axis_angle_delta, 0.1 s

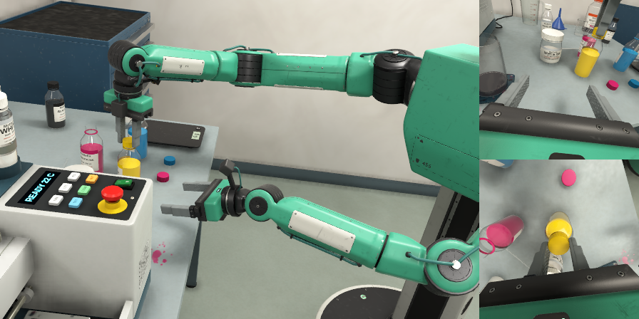R 622 -621 152, -1 0 -100, -40 91 0, 32. L 615 -414 93, 45 -86 -26, -89 -46 1, 97. Camera 1129 266 650, -64 -62 -46, -73 67 11

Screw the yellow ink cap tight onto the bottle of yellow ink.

right position: 0.0 0.0 0.0; rotation: -0.21 0.94 0.28 0.1; gripper: 2.3
left position: 0.0 0.0 0.0; rotation: -0.18 -0.18 -0.97 0.1; gripper: 9.7
